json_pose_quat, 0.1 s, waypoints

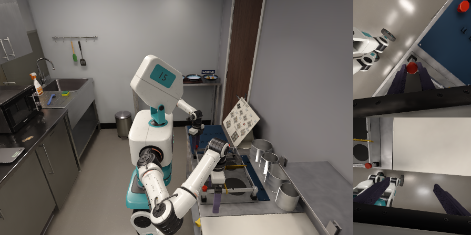R 329 -330 311, 0 0 -100, 0 -100 0, 128. L 300 309 110, 0 0 -100, 63 78 0, 31. Base. Camera 188 -986 1046, -2 88 -47, 100 2 -1
{"right": {"position": [0.329, -0.330, 0.311], "rotation": [0.001, -1.000, 0.000, 0.000], "gripper": 0.128}, "left": {"position": [0.300, 0.309, 0.110], "rotation": [0.000, 0.335, 0.942, 0.001], "gripper": 0.031}, "base": [0.000, 0.000, 0.000]}

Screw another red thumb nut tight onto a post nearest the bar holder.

{"right": {"position": [0.330, -0.330, 0.310]}, "left": {"position": [0.300, 0.308, 0.109], "rotation": [0.001, 0.297, 0.955, 0.001], "gripper": 0.041}}
